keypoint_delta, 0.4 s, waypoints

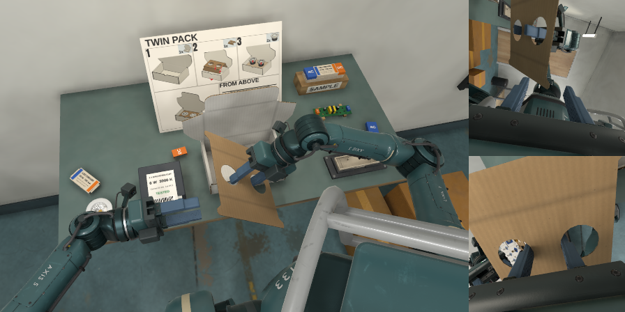R 58 725 335, -63 75 -20, 76 65 7, 44. L -48 652 234, 97 -2 22, -3 -100 2, 60. Base. Camera 930, 5 87 48, 100 -5 0

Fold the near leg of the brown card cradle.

R450474490608588527617523542 L512508469502503499499503501 B500500500
